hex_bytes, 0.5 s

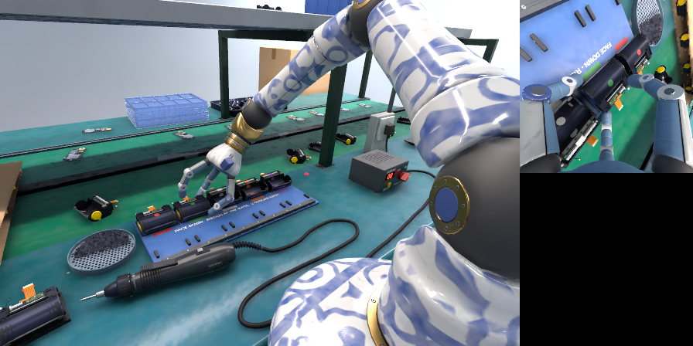R -138 359 576, -54 76 -35, -79 -33 52, 75, tips 0 -46 146, 38 22 146, -40 23 146. Base. Camera 399, 1 44 90, 100 -3 0

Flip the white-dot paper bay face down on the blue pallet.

80E80A7EC80080080076E8008008008118087FF800800800800800800
